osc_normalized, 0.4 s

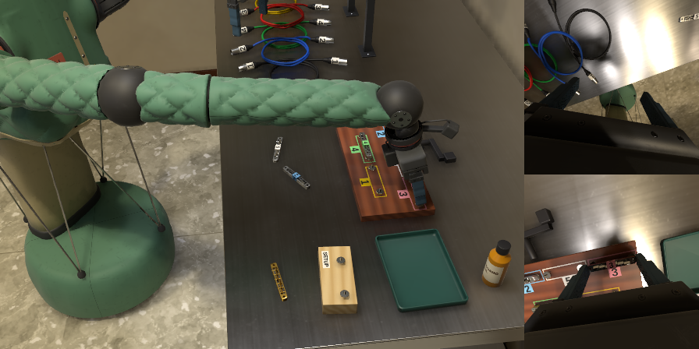R 1112 25 48, 21 15 -97, 59 -81 0, 83. L 600 229 196, 0 0 -100, 0 -100 0, 110. Camera 1335 -841 882, -42 60 -68, 85 52 -6

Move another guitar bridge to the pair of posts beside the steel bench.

[0.003, -0.002, -0.021, 0.000, 0.000, 0.000, -0.34, 0.000, -0.001, 0.000, 0.000, 0.000, 0.000, -1.00]
